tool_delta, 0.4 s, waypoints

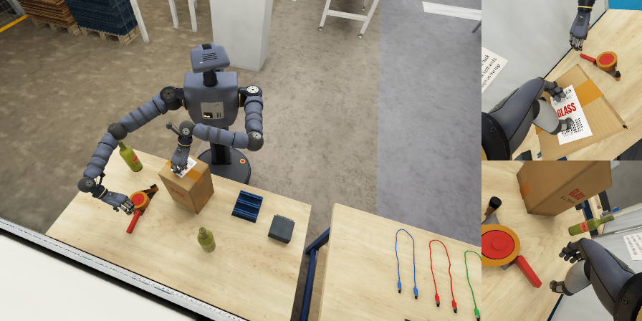R -591 1140 440, 2 94 -34, 100 0 7, 56, tips 15 11 125, 21 82 126, 4 82 126, -12 83 121, -28 84 109. L -284 979 613, 5 99 9, 51 -10 85, 45, tips 15 -16 124, 24 -77 125, 6 -76 125, -10 -40 66, -21 -39 60. Base. Camera 1320, 1 84 55, 100 -1 0

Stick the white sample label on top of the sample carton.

R500500501500500500499t501500500i500500500m500500500r500500500l500500500 L500493502500500500505t500500501i500495501m500496501r500500500l499500500 B500500500
